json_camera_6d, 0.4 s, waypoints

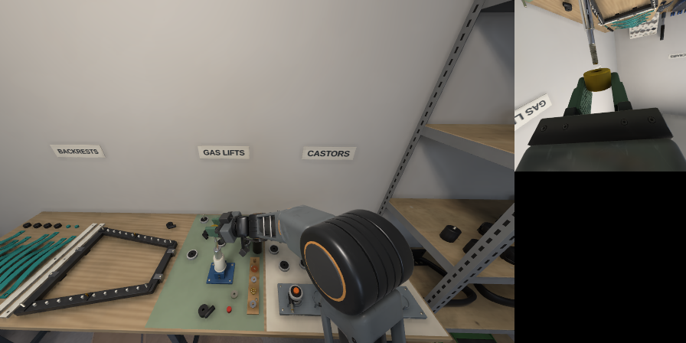R -157 199 617, -88 17 45, -33 47 -82, 32. Base. Camera 766, 0 -87 -49
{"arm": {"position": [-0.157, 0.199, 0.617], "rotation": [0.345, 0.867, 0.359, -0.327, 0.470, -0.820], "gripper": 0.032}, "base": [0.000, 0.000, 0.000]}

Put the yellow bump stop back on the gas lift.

{"arm": {"position": [-0.158, 0.232, 0.635], "rotation": [0.346, 0.867, 0.359, -0.327, 0.470, -0.820], "gripper": 0.000}, "base": [0.000, 0.000, 0.000]}
